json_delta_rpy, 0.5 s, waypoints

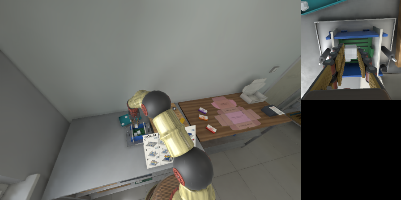R 612 262 993, -1 0 -100, 13 -99 0, 27. Base. Camera 62 187 1833, 71 -8 -70, -10 -99 0

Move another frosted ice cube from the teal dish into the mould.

{"arm": {"position": {"x": 0.3, "y": -0.2, "z": -26.7}, "rotation": {"roll": 0.4, "pitch": -0.5, "yaw": 0.0}, "grip": 0.16}, "base": {"forward": -0.1, "left": 0.0, "turn_left": 0.0}}
